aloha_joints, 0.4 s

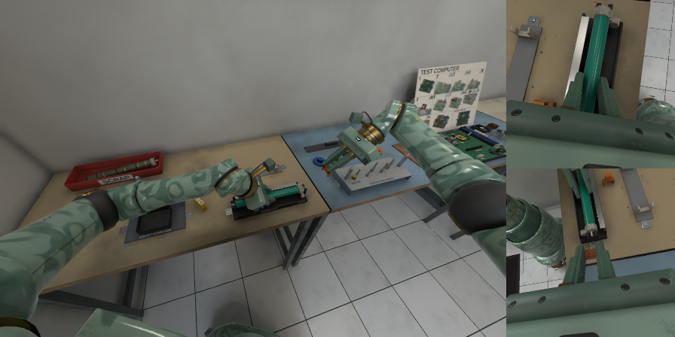R joints 82 17 -56 37 -122 127 -143, 595 -136 124, -33 63 -70, 88 47 0, 17. L joints 57 33 -67 113 -160 75 -15, 504 33 44, 43 -46 -78, -87 -46 -20, 23. Torso joints 273. Base. Head 12 46. Camera 171 17 509, 68 14 -72, 21 -98 0
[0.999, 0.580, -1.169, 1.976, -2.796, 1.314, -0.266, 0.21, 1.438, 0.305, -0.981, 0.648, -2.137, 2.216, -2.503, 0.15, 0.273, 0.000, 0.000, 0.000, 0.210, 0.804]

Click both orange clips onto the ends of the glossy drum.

[1.000, 0.577, -1.174, 1.974, -2.808, 1.324, -0.259, 0.32, 1.440, 0.302, -0.983, 0.642, -2.138, 2.217, -2.506, 0.00, 0.273, 0.000, 0.000, 0.000, 0.208, 0.803]
